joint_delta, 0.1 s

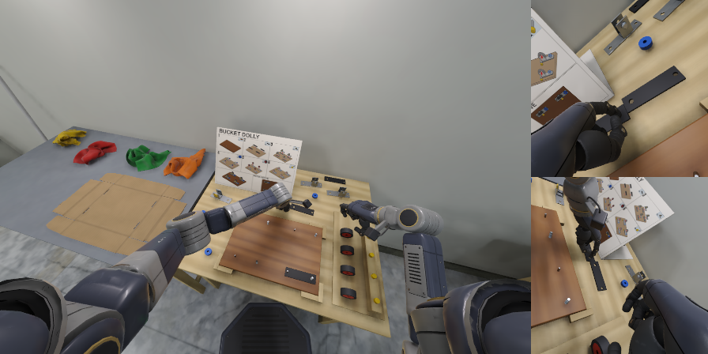R joints 99 24 -79 108 47 -80 -34, 409 -307 160, 0 1 -100, 91 42 0, 27, tips 16 18 107, 16 76 107, 6 44 74, -10 40 66, -22 39 59. L joints -8 49 -70 48 31 -58 46, 522 -78 29, -23 6 -97, -94 24 24, 0, tips 33 -78 94, 29 -110 121, 6 -40 64, -10 -38 58, -22 -38 54. Torso joints 700. Base. Head 0 49. Camera 110 -1 758, 66 0 -75, 0 -100 0

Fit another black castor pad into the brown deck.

R498501501499501500501501t500500500i500500500m500500500r500500500l500500499 L448513514456514503506500t501501500i502502500m500500500r500500500l500500501 B500500500 E500500
